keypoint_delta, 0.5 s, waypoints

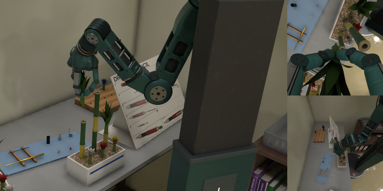R -136 689 1421, 2 100 0, 67 -1 -75, 7, tips 0 -11 152, 10 6 152, -11 6 153. Base. Camera 988, 4 43 90, 100 -10 0

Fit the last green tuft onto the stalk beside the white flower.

R516507463498499492491499505t500506497i494497497m508493495 B500500500
